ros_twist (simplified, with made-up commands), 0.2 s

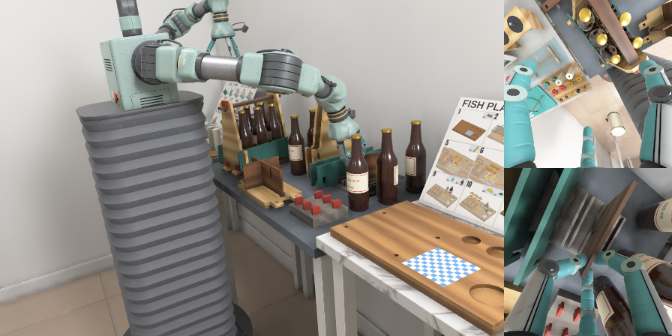R 561 -382 114, 31 0 -95, 1 -100 0, 12, tips 0 -9 146, 14 8 146, -15 8 146. L 407 197 428, 0 0 -100, 0 -100 0, 142, tips 0 82 147, 71 -41 147, -71 -41 147. Base. Camera -226 -1399 538, 38 87 -31, 90 -43 -11

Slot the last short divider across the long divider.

right_twist: {linear: {x: -0.013, y: 0.007, z: 0.096}, angular: {x: 0.12, y: 0.11, z: -0.47}}
right_gripper: {position: 0.000}
right_thumb: {thumb_x: 0.000, thumb_y: 0.000, thumb_z: 0.000}
right_index: {index_x: 0.000, index_y: 0.000, index_z: 0.000}
right_middle: {middle_x: 0.000, middle_y: 0.000, middle_z: 0.000}
left_twist: {linear: {x: 0.000, y: 0.000, z: 0.000}, angular: {x: 0.00, y: 0.00, z: 0.00}}
left_gripper: {position: 0.142}
left_thumb: {thumb_x: 0.000, thumb_y: 0.000, thumb_z: 0.000}
left_index: {index_x: 0.000, index_y: 0.000, index_z: 0.000}
left_middle: {middle_x: 0.000, middle_y: 0.000, middle_z: 0.000}
cmd_vel: {linear: {x: 0.000, y: 0.000}, angular: {z: 0.00}}
